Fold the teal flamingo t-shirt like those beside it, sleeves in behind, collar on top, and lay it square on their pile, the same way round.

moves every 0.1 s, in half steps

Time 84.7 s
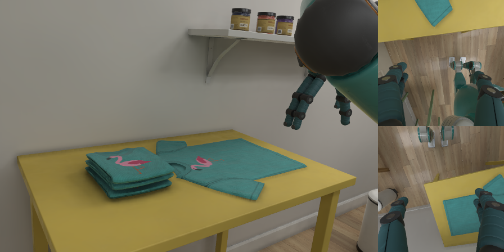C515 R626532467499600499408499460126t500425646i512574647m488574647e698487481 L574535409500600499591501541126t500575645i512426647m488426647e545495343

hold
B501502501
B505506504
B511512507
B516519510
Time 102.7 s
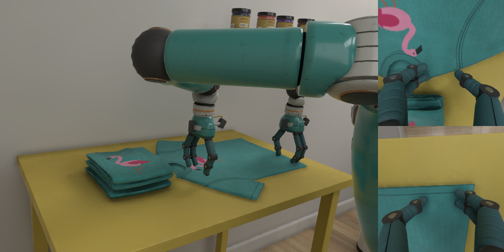C515 R597589511500600500556500417052t500465645i512534646m488534646e667507506 L516585458500600500555500417052t500535646i512466647m488466647e490507391

R500506500 L500530500
R499508502 L500526500
R499510502 L500524500
R500508500 L500518500
R500508500 L500512500
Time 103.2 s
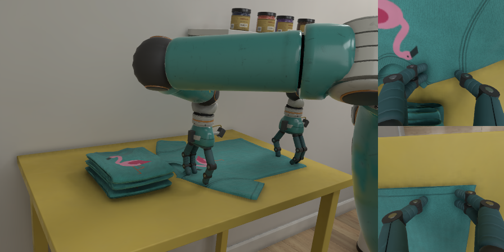C515 R597590511500600500555500417052t500465645i512534646m488534646e666507506 L516591458500600500555500417052t500535646i512466647m488466647e491511391

R500510500 L500508500
L500506500
L500506500
Ri500499501
Rm500499501
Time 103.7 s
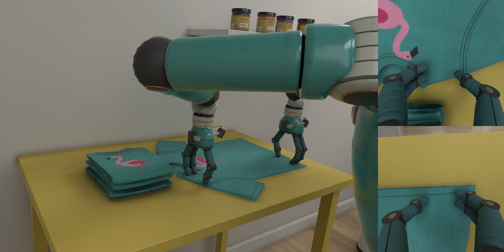C515 R597590511500600500555500417052t500465645i512534646m488534646e666508506 L516591458500600501555501417052t500536646i512466647m488466647e491511391

hold
Rt500504501i500496501m500496501 Lt500496500i500504500m500504500
Rt500505500i500495500m500495500 Lt500495500i500505500m500505500
Lt500495500
Rt500505500i500495500m500495500 Lt500495500i500505500m500505500
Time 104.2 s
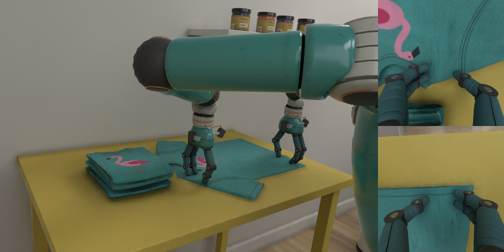C515 R596590511500600500555500417045t500469645i512531646m488531646e666508506 L516591458500600501555501417045t500532646i512470647m488470647e491511392

Rt500505500i500495500m500495500 Lt500495500i500505500m500505500
Rt500505500 Lt500495500i500505500m500505500
Rt500505500i500495500m500495500 Lt500495500i500505500m500505500
Rt500505500 Lt500495500i500505500m500505500
Rt500505500i500496500m500495500 Lt500495500i500505500m500505500
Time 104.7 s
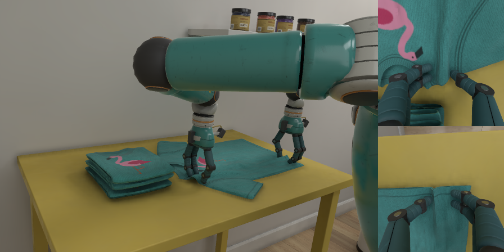C515 R596590511500600500556500417034t500475645i512526646m488526646e666508506 L516591458500600500555500417032t500526646i512476647m488476646e491511392

Rt500505500i500496500 Lt500495500i500505500m500505500
Rt500505500i500496500m500496500 Lt500495500i500505500m500505500
Rt500505500i500496500m500496500 Lt500495500i500505500m500505500
Rt500505500i500496500m500496500 Lt500495500i500505500m500505500
Rt500505500m500496500 Lt500495500i500505500m500504500
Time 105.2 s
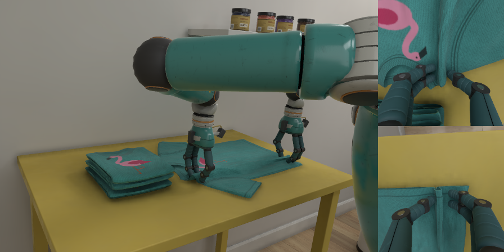C515 R596590511500600500556501417024t500480645i512522646m488521646e666508506 L516591458500600500555500417020t500519645i512482646m488482646e491511392

Rt500505500i500496501m500496501 Lt500495500i500505500m500504500
Rt500505500m500496501 Lt500495500i500505500m500504500
Rt500505500i500496500m500496500 Lt500495500i500505500m500504500
Rt500505500i500495500m500495500 Lt500495500i500505500m500504500
Rt500505500m500495500 Lt500496500i500505500m500504500
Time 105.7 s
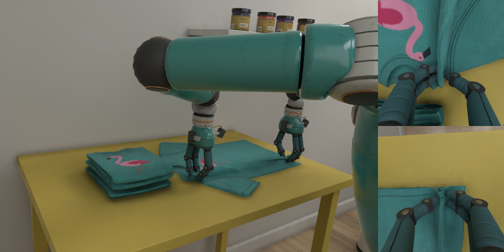C515 R596590511500600500556501417011t500488645i512516646m488516646e666508506 L516591458500600500555500417006t500511645i512489646m488488646e491511392

Rt500505500i500496500 Lt500496500i500505500m500504500
Rt500505500i500496500m500495500 Lt500496500i500505500m500504500
Rt500499500i500496500m500495500 Lt500495500i500505500m500504500
Rt500499500i500495500m500495500 Lt500499500i500506500m500505500
Ri500495500m500495500 Lm500506500
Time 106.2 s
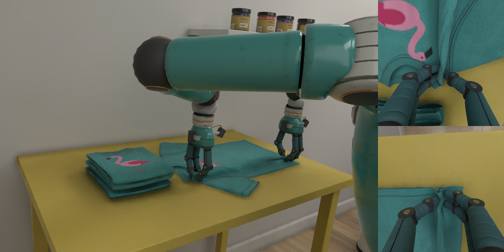C515 R596590511499600500556501417005t500489646i512512646m488510647e666507506 L516591458500600501555501417001t500510646i512492648m488491647e491511392

Ri500495500m500495500 Lt500500499i500502499m500507499
Ri500495500m500495500 Lm500507499
Ri500495500m500495500 Lt500493497i500506497m500505497
Ri500495500m500495500 Lt500483492i500514494m500512494
Ri500495500m500494500 Lt500474486i500521490m500519490
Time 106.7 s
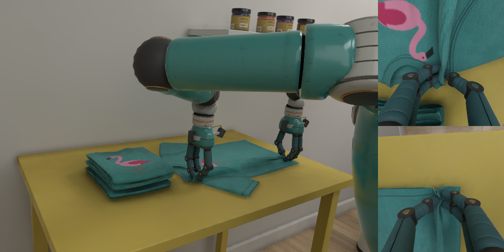C515 R596590511500600500556500417002t500488646i512507647m488506647e666507506 L516591458500600501555501417000t500511646i512494647m488494647e491511392

Ri500494500m500500499 Lt500471483i500524488m500522488
Rt500506498i500496498m500496498 Li500523488
Rt500517492i500489494m500488494
Rt500526486i500482490m500480490
Rt500527484i500480489m500478488
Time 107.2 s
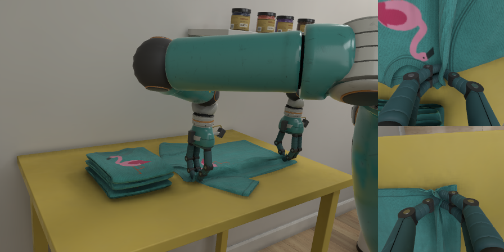C515 R596590511499600500556501417000t500490645i512504646m488504646e666508506 L516591458500600501555500417000t500511646i512494647m488494647e491511392

hold
hold
Rm500479489
hold
hold
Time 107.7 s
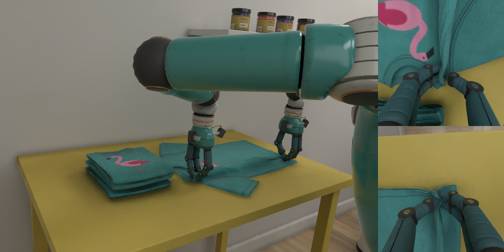C515 R596590511499600500556501417000t500490645i512504646m488504646e666508506 L516591458500600501555500417000t500511646i512494647m488494647e491511392

hold
hold
hold
hold
hold
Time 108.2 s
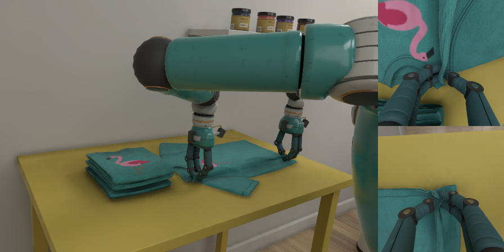C515 R596590511499600500556501417000t500490645i512504646m488504646e666508506 L516591458500600501555500417000t500511646i512494647m488494647e491511392

hold
hold
hold
hold
hold
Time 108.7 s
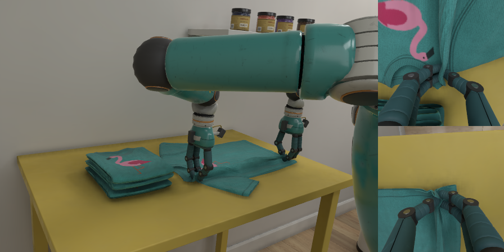C515 R596590511499600500556501417000t500490645i512504646m488504646e666508506 L516591458500600501555500417000t500511646i512494647m488494647e491511392

hold
hold
hold
hold
hold
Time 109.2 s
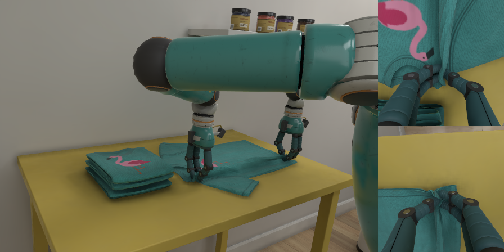C515 R596590511499600500556501417000t500490645i512504646m488504646e666508506 L516591458500600501555500417000t500511646i512494647m488494647e491511392

R503504499 L499500497
R503496499500500500500 L499492497
R502484501 L498482499502500501500
R501474503502502501500 L497472501e497478497
R500466504504500502500 L497466503503500503500
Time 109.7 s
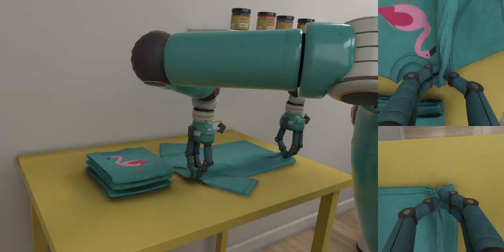C515 R596586511499600501555502417000t500490645i512504646m488504646e667506506 L516586458499600502555502417000t500511646i512494647m488494647e490508391

R500464504504500502500 L496464505503500503500
R498464505504500502500 L496464505504500502500
R498464505505500504500 L496464505505500502500
R497464507506500505500 L496464505506500505500
R496466509508500506500 L494464508508500506500
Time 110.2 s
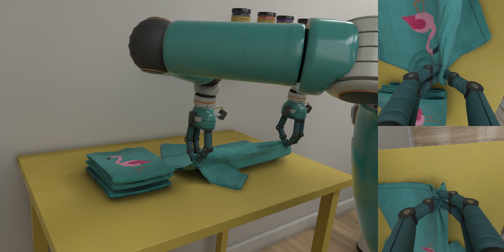C515 R596576513495600506555508417000t500490645i512504646m488504646e670501506 L515576460496600507555508417000t500510646i512494647m488494647e489503389

R493466510508500506500 L492466512508500506500
R492466514510500507500 L490466513508500506500
R489466515510500507500 L490466513508500506500
R489466515508500506500 L491466516510500507500
R490468517508500506500e501480498 L491468516510500507500
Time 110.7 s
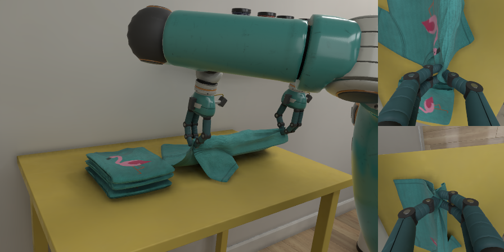C515 R593567517490598515555518418000t500490645i512504646m488504646e672497506 L512567464490598515554518418000t500509645i512495647m488495646e489499388

R490470517508500506500 L488468517508500506500
R488470517508500506500 L487470518508500506500
R487472518510500507500 L487474518508500506500
R487474520512502508500 L487474518510500507500
R487478520512502508500 L485476519512500508500
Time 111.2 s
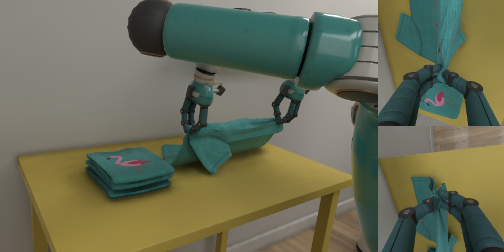C515 R590559522484596524553529420000t500490645i512503645m488504646e672493506 L509559469484596524553528420000t500509645i512495647m488495646e489496387

R486478522512500508500 L484478521514500508500
R485478524512500508500 L485478524514500508500
R484478526514500508500 L485478524511500509500
R482480525514500508500 L482480525511500509500
R485484524512500508500 L483486523512500508500
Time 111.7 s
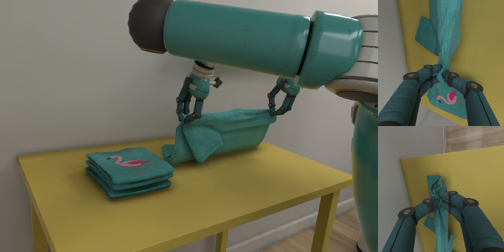C515 R586554528478591534550541424000t500490645i512503645m488504646e672492505 L505554475477592533551540424000t500509645i512495647m488495646e489494387

R486488522508500506500 L486488522510500507500
R488490517506500505500 L488490517506500505500
R492494512505500504500 L492494512505500504500
hold
R499500502502500501500
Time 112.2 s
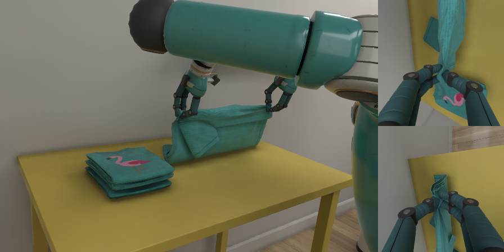C515 R583552532474588539549547426000t500490645i512503645m488503646e671492506 L502552479474588539549547427000t500509645i512495647m488495646e489494388

L500500500
hold
hold
hold
hold
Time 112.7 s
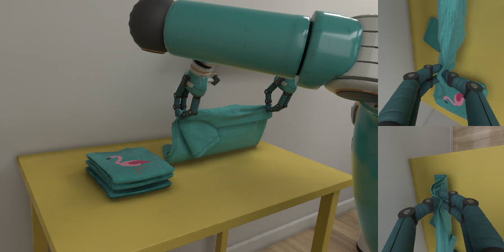C515 R583551532474588539549547426000t500490645i512503645m488503646e671492506 L502552479474588539549547426000t500509645i512495647m488495646e489494388

hold
hold
hold
hold
hold
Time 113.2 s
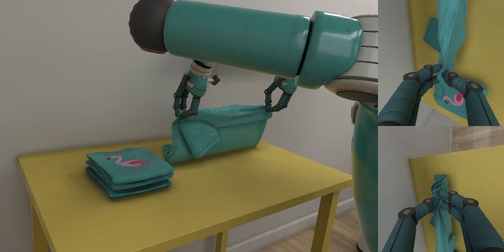C515 R583552532474588539549547426000t500490645i512503645m488503646e671492506 L502552479474588539549547426000t500509645i512495647m488495646e489494388

hold
hold
R503506497 L502506496
R504512495 L502512495502502501500
R506518492502500501500 L504518491
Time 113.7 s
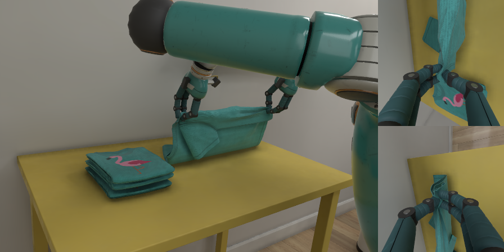C515 R583553532474588539549547426000t500490645i512503645m488503646e672492506 L503553478474588540548548426000t500509645i512495647m488495646e489495387

R508522488 L508524488502500501500
R510528487503500503500 L509528484504500502500
R511530485503500503500 L512530483504500502500e496506489
R513528482504500502500 L512528483
R513528482504500502500e509506500 L510526483504500502500
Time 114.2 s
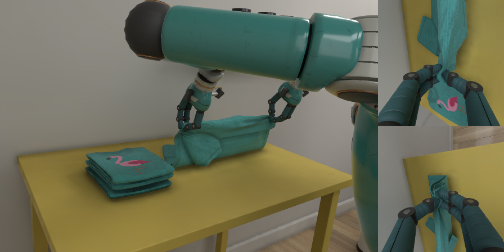C515 R586561527472586542548550428000t500490645i512503645m488503646e674496506 L505560474473587542548550428000t500509645i512495647m488495646e488497385

R513528482 L511528481503500503500
R513526480501500503500 L513528480503500503500
R514526478503500503500 L514526478
R516526479 L514526478502500501500
R516526479502500501500 L514526478504500502500
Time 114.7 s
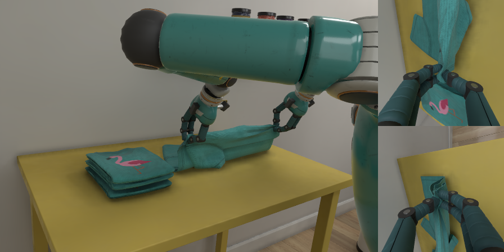C515 R589567523470585544547553429000t500490645i512503645m488503646e677498505 L509567469471585544547552429000t500509645i512495647m488495646e487501382

R514526478504500502500 L514524478
R515524476 L515524476504500502500
R515524476504500502500 L514524478
R514524478503500503500 L514526478503500503500
R514526478503500503500 L514526478503500503500
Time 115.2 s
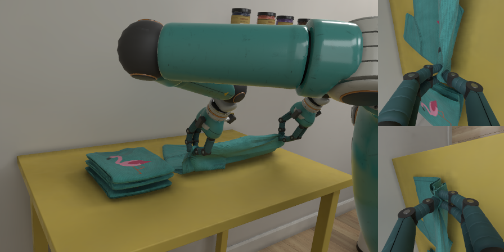C515 R593574516469583546546556431000t500490645i512503645m488503646e680502505 L513574463469583546546556431000t500509645i512495647m488495646e486505380

R516524479 L515524476
R517524477504500502500 L515524476504500502500
R517522477 L515524476
R515524476504500502500 L515524476503500503500
R515522476503500503500 L517522477503500503500
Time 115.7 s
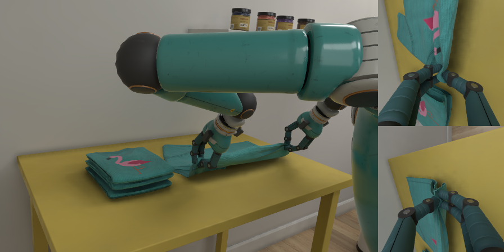C515 R598581510467581549545559433000t500490645i512503645m488503646e682507504 L517581456467581549545559432000t500509645i512495647m488495646e486510378

R518522475 L517522477504500502500
R518520475504500502500 L516520474504500502500t500474485
R518520473504500502500 L516520474
R518518473 L518518473502500501500
R518516473501500503500 L518516473503500503500
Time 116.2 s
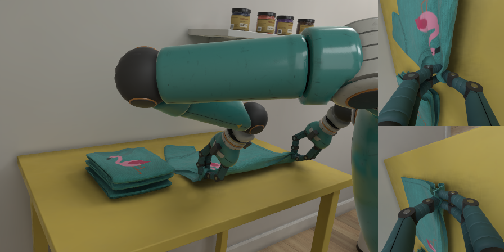C515 R602586503466579551544561434000t500490645i512503645m488503646e684512504 L522586450466579551544561434000t500509645i512495647m488495646e486515376

R518514473 L517516472
R518512473502500501500 L517514472500500500500
R516510474 L516510474e502506496
R514508478 L514508478e501504498
R512506483 L512506483
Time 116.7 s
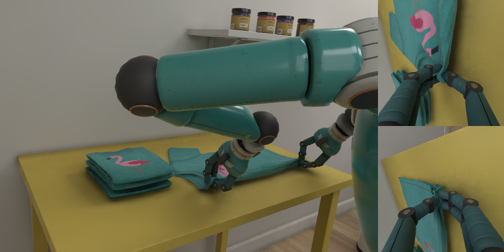C515 R607588496466579551544562435000t500490645i512503645m488503646e686516503 L526589443466579551544562434000t500509645i512495647m488495646e487518375

R509506489 L508506486
R504502495
L501500498
hold
R500500500
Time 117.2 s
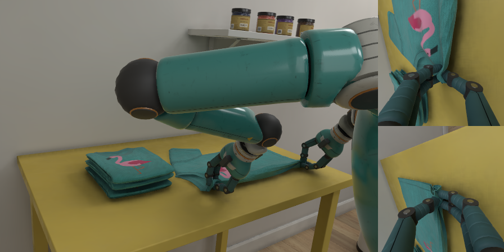C515 R607589495466579551544562435000t500490645i512503645m488503646e686517502 L527589442466579551544561434000t500509645i512495647m488495646e487519374

Ri500482490m500480489 Li500522488m500520489
Rt500517490i500490494m500489493 Lt500483490i500513492m500512493
R501498498498500499500t500501497i500506499m500505498 L500498500498500499500t500500498i500496498m500495499
Rt500489500i500517501m500517500 Lt500513500i500485500m500484500
R502498501498500499500t500486501i500519502m500519501 L501498498498500499500t500516501i500483500m500483500
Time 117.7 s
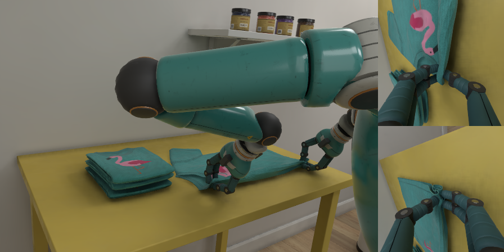C515 R608589495466579551544561434011t500485644i512513645m488513645e686517502 L527589442466580550544561434011t500515644i512487646m488487646e487519374

R500498500496500498500t500485502i500516502m500517501 L501498498t500514502i500486501m500485501
Rt500494501i500507501m500507501 L500498500498500499500t500506501i500494501m500494501
R501498498499500497500 L500498500497500497500
R501500498499500497500t500501500 L501498498
R502500495495500498500t500501500 L505498494495500498500
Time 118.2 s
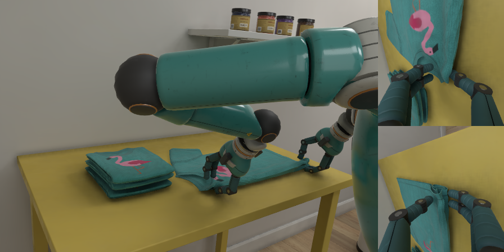C515 R608588495467581549545559433029t500476645i512522647m488522646e686516503 L527588441468581549545558433029t500523645i512477647m488478647e487518374

R507498490491500496500 L507500490493500497500
R509498489492500494500 L507498490492500494500t500499500
R508498488492500494500i500500499m500499500 L508498488492500494500t500499500
R508498488492500494500i500499500e494484504 L508498488492500494500
R508498488492500494500e494484504 L509500489492500494500
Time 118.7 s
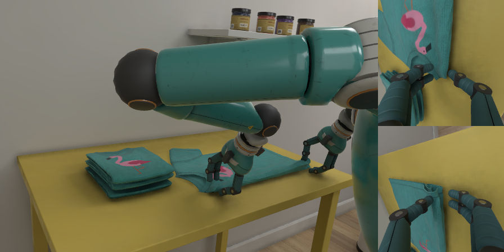C515 R610588491472586542548551428029t500476645i512522646m488522647e686513503 L529588438472586542548551428028t500523646i512478647m488478647e486516374

R509500489492500494500 L509500489490500493500
R509498491490500493500 L507496490490500493500t500501500
R505490494490500493500 L503488493492500494500
R502480496492500494500 L502480496492500494500
R501476498492500494500 L501478498490500493500
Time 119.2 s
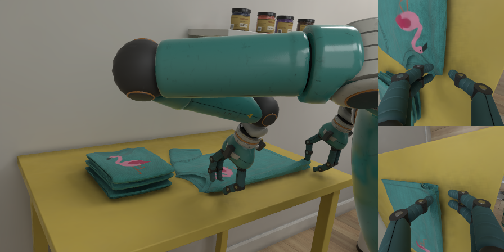C515 R611585489476591535550542424028t500476645i512522647m488522647e686508503 L531585436477591535551542424029t500523646i512478647m488478647e486512374

R500476500492500494500 L501476498490500493500
R502476501491500491500 L501476498492500494500
R500476500491500491500 L500476500492498494500
R496482505492500494500 L498482505492486492500
R493488510493500497500 L495488511495472491500e501490513
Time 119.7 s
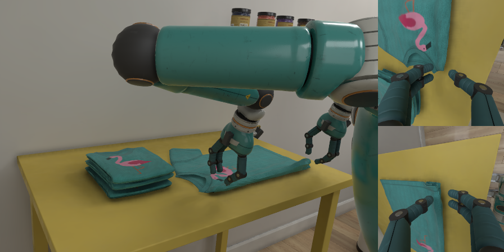C515 R611580489482595527552533421028t500476645i512522647m488522647e686502504 L531579436481595526558533426029t500523646i512478647m488478647e485506375

R492492514494500495500 L494492515498466490500e503494517
R491492516494500495500 L492490514500466491500
R492492514494500495500 L490492513498464490500
R492490514494500495500 L492492514497464492500
R489490515494500495500 L491490516497464492500
